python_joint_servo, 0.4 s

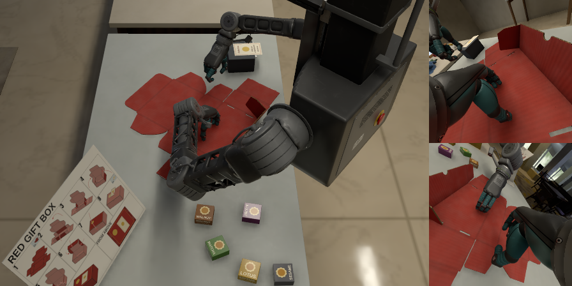R joints 48 34 -55 60 93 -72 -80, 586 -222 100, 0 -1 -100, 0 100 -1, 26, tips 16 19 106, 17 75 108, 6 44 74, -10 40 66. L joints 37 14 -65 71 67 -50 -41, 478 -56 17, -5 -3 -100, -18 98 -2, 73, tips 15 -2 124, 21 -91 125, 5 -89 125, -12 -92 122. Torso joints 450. Base. Camera -321 872 1416, 41 -49 -77, -76 -65 1
right.servo_j([0.846, 0.587, -0.955, 1.048, 1.621, -1.250, -1.401])
right.gripper.move(0.026)
right.move_thumb(0.016, 0.019, 0.106)
right.move_index(0.017, 0.075, 0.108)
right.move_middle(0.006, 0.044, 0.074)
right.move_ring(-0.010, 0.040, 0.066)
left.servo_j([0.647, 0.252, -1.130, 1.238, 1.166, -0.875, -0.721])
left.gripper.move(0.073)
left.move_thumb(0.015, -0.002, 0.124)
left.move_index(0.021, -0.091, 0.125)
left.move_middle(0.005, -0.089, 0.125)
left.move_ring(-0.012, -0.092, 0.122)
torso.move(0.450)
base.move(0.000, 0.000, 0.000)

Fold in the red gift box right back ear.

right.servo_j([0.669, 0.581, -0.767, 0.851, 1.800, -1.072, -1.565])
right.gripper.move(0.025)
right.move_index(0.016, 0.075, 0.108)
right.move_ring(-0.010, 0.041, 0.066)
left.servo_j([0.635, 0.258, -1.136, 1.220, 1.169, -0.878, -0.734])
left.gripper.move(0.074)
left.move_thumb(0.015, 0.002, 0.124)
left.move_index(0.022, -0.090, 0.125)
left.move_middle(0.005, -0.083, 0.126)
left.move_ring(-0.012, -0.091, 0.122)
